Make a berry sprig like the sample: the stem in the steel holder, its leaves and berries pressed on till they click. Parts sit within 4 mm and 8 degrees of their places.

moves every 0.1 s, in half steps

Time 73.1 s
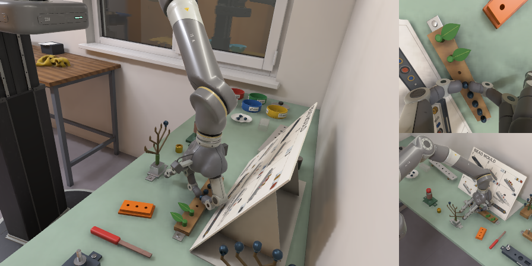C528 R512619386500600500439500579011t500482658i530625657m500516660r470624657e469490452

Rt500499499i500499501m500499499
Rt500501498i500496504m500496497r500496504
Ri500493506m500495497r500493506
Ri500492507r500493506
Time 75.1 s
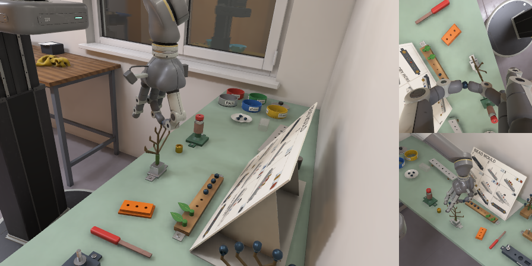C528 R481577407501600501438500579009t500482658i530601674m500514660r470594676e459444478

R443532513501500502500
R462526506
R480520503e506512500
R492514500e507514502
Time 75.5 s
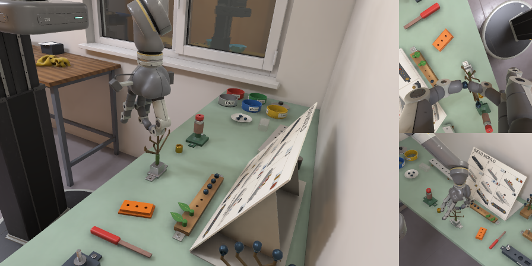C528 R474582408501600501438500579009t500482658i530601674m500514660r470594676e459445478

R498508499
hold
hold
R500500500
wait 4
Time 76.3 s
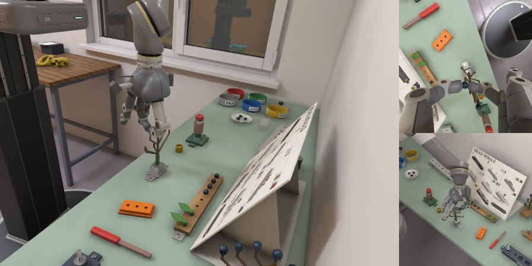C528 R474583408500600501438500579009t500482658i530601674m500514660r470594676e460446478

R500504500498500501500
R498506501
R499506502
R500504500
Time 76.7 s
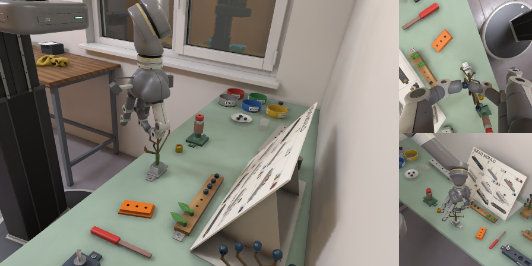C528 R474584408500600500438500579009t500482658i530601674m500514660r470594676e460447478

R500504500
R500506500
R499506498
R499504496
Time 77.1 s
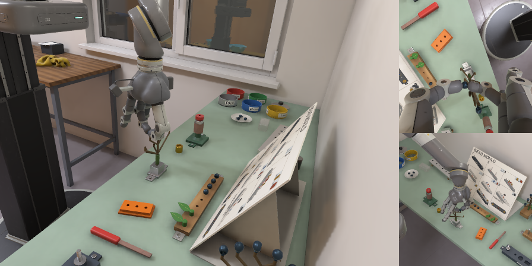C528 R474585408500600500438500579009t500482658i530601674m500514660r470594676e461447478

R497502497
R497502497
R499504496
R499504496
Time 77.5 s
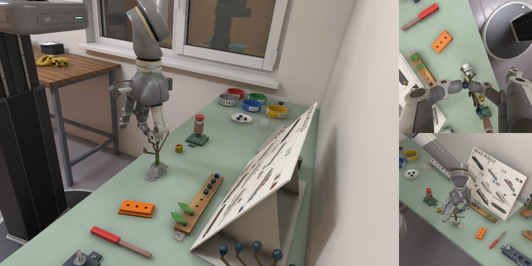C528 R474585407500600500438500579009t500482658i530601674m500514660r470594676e461448477

R499504496
R499506496
hold
R499504496
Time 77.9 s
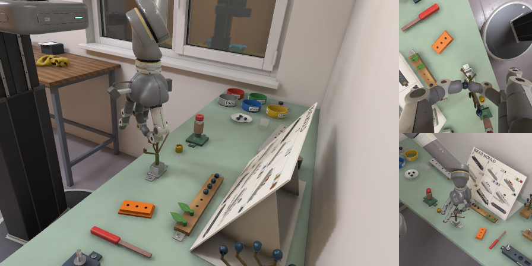C528 R473586406500600500438500579009t500482657i530601674m500514659r470594676e461448477

hold
hold
R499504498
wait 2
Rt500501499i500504498m500497499
R499502498t500500501i500501500m500499500
R499500498t500498500m500501500
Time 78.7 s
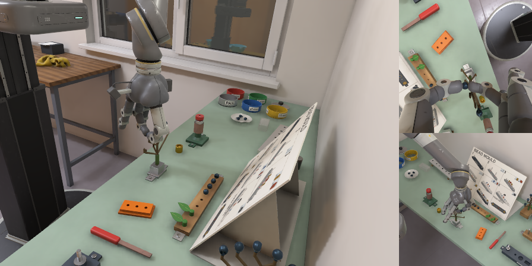C528 R474586406500600500438500579010t500482657i530603673m500515659r470594676e461448476

R499498498t500497500m500503500
R499490498t500496500m500504500
R501478498i500503498r500502499
R512468491i500513492m500503500r500515492
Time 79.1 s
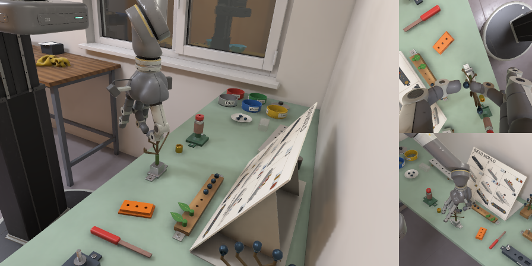C528 R474584406500600500438500579017t500479657i530600675m500519660r470594676e460447477

R526464483i500518487r500517491
R551460472i500515490r500517490
R570460461i500516487r500516489
R582474458i500513490r500513490
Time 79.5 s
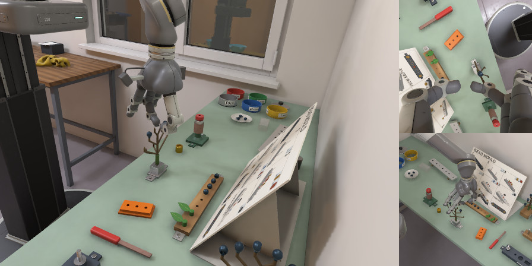C528 R484575400500600500438500579019t500478657i530614666m500520660r470614665e460445474

R586492457i500509493r500510492
R585514463i500507493
R583536468i500503497
R574558476i500504497
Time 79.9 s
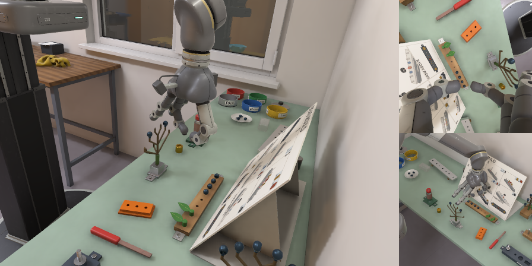C528 R503577392499600500438499579019t500478657i530621660m500520660r470624658e465455466

R564572483r500501499
R549584491i500503497
R537590499
R524596506
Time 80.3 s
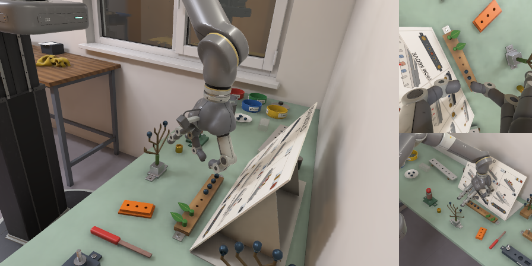C528 R514595390499600500438499579019t500478657i530624657m500520660r470625657e469472458

R513596511
R504586514
R495570514e504550507
R494550510e500536508
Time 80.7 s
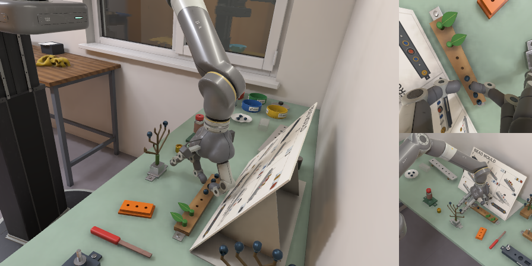C528 R516614392499600500438500579019t500478657i530624657m500520660r470625657e470486457

R497532505
R500520500499502498500
R500512500
hold
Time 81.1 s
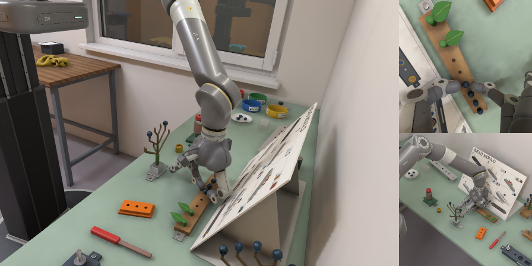C528 R516619393500600500439500579019t500478657i530624657m500520660r470625657e470490457

hold
R500500500
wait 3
R498498501
R498498501501498502500
